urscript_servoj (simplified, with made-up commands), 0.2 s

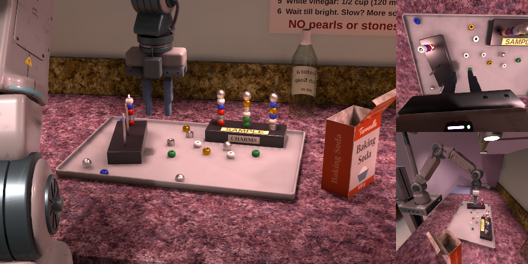R joints -12 35 -26 91 17 58 -19, 605 -56 98, 0 0 -100, 1 -100 0, 27. Torso joints 544. Base. Camera -440 -298 494, 91 14 -39, 15 -99 -1
servoj([-0.2152, 0.6075, -0.4542, 1.5937, 0.2986, 1.0114, -0.3400])
rq_move(191)
set_torso([0.544])
set_base([0.000, 0.000, 0.0000])

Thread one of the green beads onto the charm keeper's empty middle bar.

servoj([-0.1681, 0.6156, -0.4405, 1.6911, 0.3159, 0.9076, -0.4012])
set_base([0.000, 0.000, -0.0002])
